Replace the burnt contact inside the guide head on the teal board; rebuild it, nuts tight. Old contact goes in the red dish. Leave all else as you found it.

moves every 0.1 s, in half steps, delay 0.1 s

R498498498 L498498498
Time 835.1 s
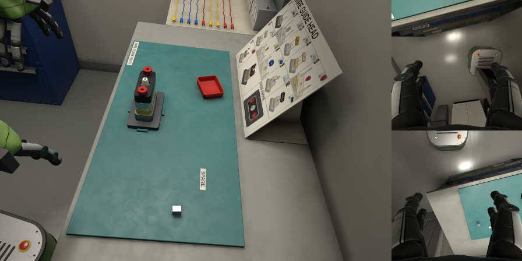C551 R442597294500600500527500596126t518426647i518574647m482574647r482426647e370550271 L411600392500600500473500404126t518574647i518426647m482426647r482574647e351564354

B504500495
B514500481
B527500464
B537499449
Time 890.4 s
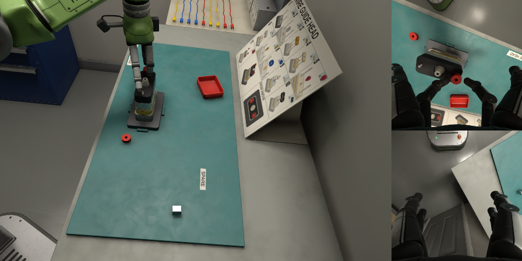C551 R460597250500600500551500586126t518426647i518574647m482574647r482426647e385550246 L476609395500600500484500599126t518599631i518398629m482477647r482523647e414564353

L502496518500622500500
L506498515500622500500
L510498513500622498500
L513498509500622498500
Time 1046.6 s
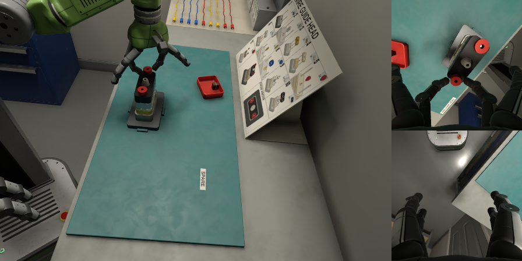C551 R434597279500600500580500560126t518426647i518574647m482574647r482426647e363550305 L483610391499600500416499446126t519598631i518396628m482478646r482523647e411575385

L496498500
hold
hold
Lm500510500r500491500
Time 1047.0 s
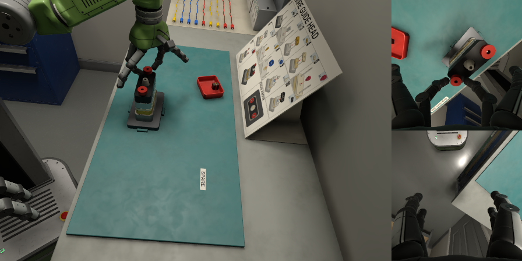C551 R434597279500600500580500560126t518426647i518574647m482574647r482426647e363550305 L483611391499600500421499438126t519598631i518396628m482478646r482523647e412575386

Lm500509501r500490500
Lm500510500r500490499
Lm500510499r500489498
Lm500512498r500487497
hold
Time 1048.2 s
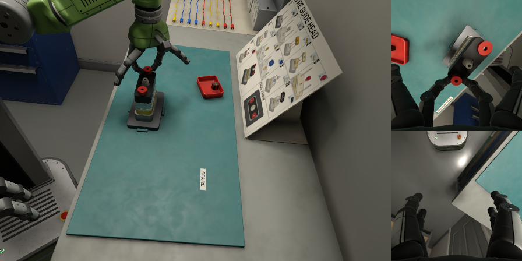C551 R434597279500600500580500560126t518426647i518574647m482574647r482426647e363550305 L483610391499600500411500454126t519598631i518396628m482482649r482518649e411575385

L478500499498618500500r500487496
L478500503498620500500
L479502507498622500500
L479502510500622500500
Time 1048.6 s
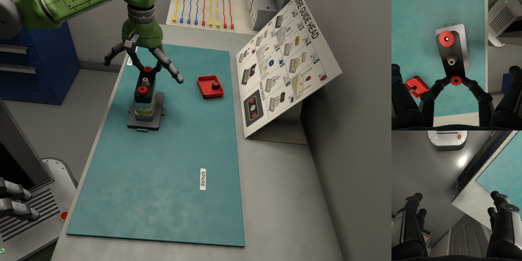C551 R434597279500600500580500559126t518426647i518574647m482574647r482426647e363550305 L479610391500600500407500536126t519598631i518396628m482482650r482517649e406572385

L482502514500622500500
L486502516500620500500
L490502517500620500500
L494500519500622502500
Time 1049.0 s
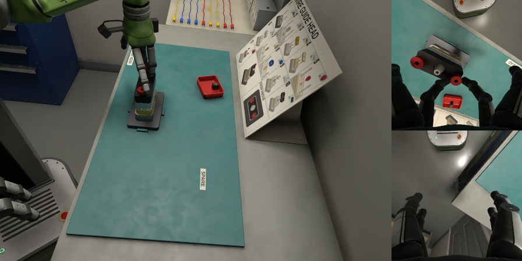C551 R434597279500600500580500560126t518426647i518574647m482574647r482426647e363550305 L476610394500600500468500595126t519598631i518396628m482481650r482517649e402568385

L498500520500622502500
L502502520500622500500
L506502517500620500500
L508500515500620500500e513494505
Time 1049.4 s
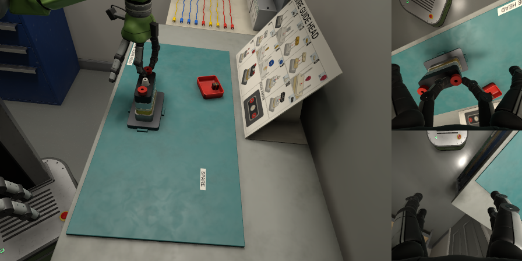C551 R434597279500600500580500560126t518426647i518574647m482574647r482426647e363550305 L477610398499600499553501585126t519598631i518396628m482481650r482517649e402563386

L512500513500620498500e515498504
L515502508500620498500e517500504
L515500504502620500500e516496502
L514500500502620498500e516498502
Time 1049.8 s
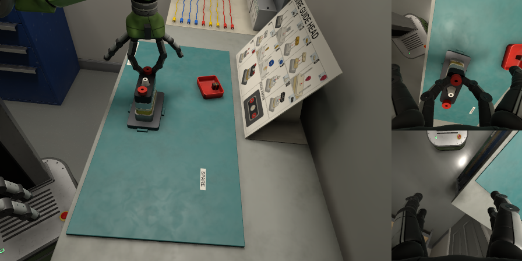C551 R434597279500600500580500559126t518426647i518574647m482574647r482426647e363550305 L480610400499600499599501513126t519598631i518396628m482481650r482517649e405561387

L516502496500620498500e514498500
L513500492500620498500e514500500
L511498489500620498500e512498499
L508498485500622498500e510498497
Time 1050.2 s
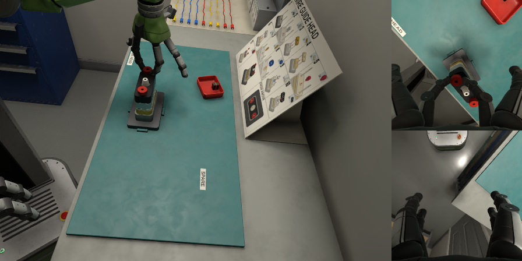C551 R434597279500600500580500560126t518426647i518574647m482574647r482426647e363550305 L484611399499600500573500432126t519598631i518396628m482482650r482517649e409561387

L504500483500620500500e506500497
L500498484500612498500e502502496
L498498486500598498500
L497498492500560498500
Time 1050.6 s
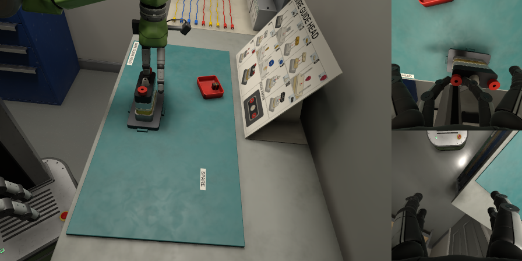C551 R434597279500600500580500560126t518426647i518574647m482574647r482426647e363550305 L485611395499600500499500400126t519598631i518396628m482482650r482517649e410560386

L500498496500522500500
L498498500498504500500
L498498500
hold
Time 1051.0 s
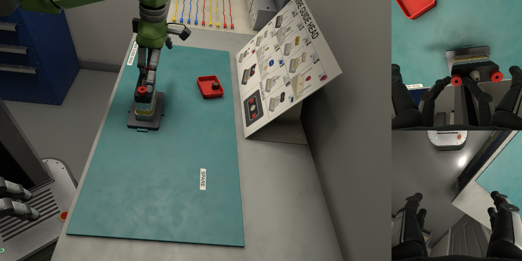C551 R434597279500600500580500560126t518426647i518574647m482574647r482426647e363550305 L485611394499600500481499402126t519598631i518396628m482482650r482517649e409560386

Lm500498500r500504500
Lm500496500r500507500
Lm500496500r500510500
Lr500505500
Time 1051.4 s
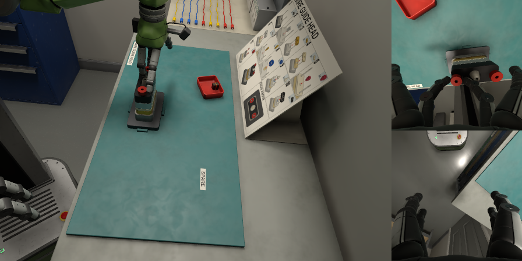C551 R434597279500600500580500560126t518426647i518574647m482574647r482426647e363550305 L485611394499600499481499402126t519598631i518396628m482479650r482522649e409560386

Lm500499499r500500499
Lm500500498r500496498
hold
Lr500499499
Lm500499499
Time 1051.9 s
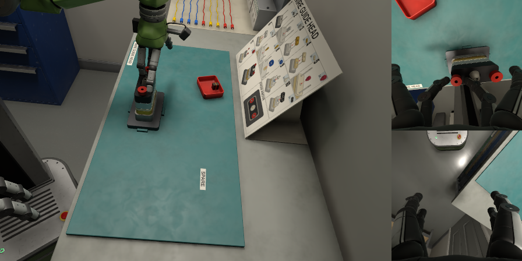C551 R434597279500600500580500560126t518426647i518574647m482574647r482426647e363550305 L485611394499600499481499402126t519598631i518396628m482478648r482522647e409560386

Lm500499499
Lr500501500
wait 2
L496484500500496500500
L496466502500488500500e506496501
L497448506500468500500e512490503
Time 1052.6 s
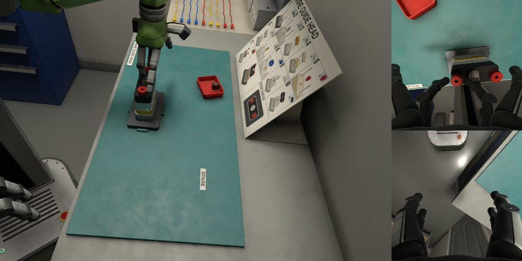C551 R434597279500600500580500560126t518426647i518574647m482574647r482426647e363550305 L485610394499600500482499402126t519598631i518396628m482477647r482523647e409559386

L499440508500452500500e512486503
L499456506500464500500e510488503
Le506496501
L496498500500498502500
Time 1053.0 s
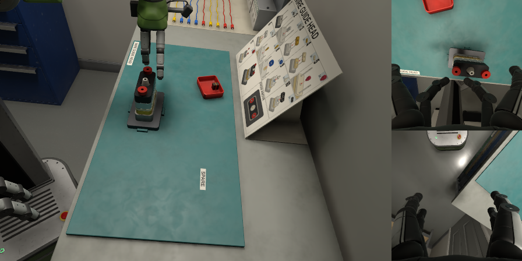C551 R434597279500600500580500560126t518426647i518574647m482574647r482426647e363550305 L485599395500600499507499400126t519598631i518396628m482477647r482523647e411557386

hold
L498498500
L496498496500496498500t500489508i500523514m500473501r500527501
L479494476500476500500t500467516i500539519m500458500r500542500
